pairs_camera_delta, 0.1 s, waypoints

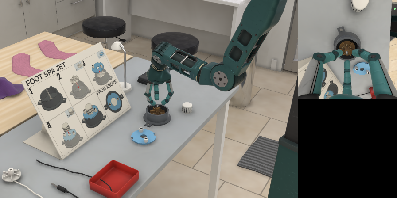R 35 4 1638, -2 87 49, 15 49 -86, 29, tips 0 -24 153, 20 11 153, -19 11 153. Base. Camera 899, 2 -87 -50

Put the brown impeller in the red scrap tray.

position x=+0 y=+17 z=+10 rotation rx=+0.4 ry=-1.6 rz=-1.0 grip=-7 thumb thumb_x=+0 thumb_y=+3 thumb_z=+0 index index_x=-2 index_y=-1 index_z=+0 middle middle_x=+1 middle_y=-1 middle_z=+0 | base forward=+0 left=+0 turn_left=+0.0
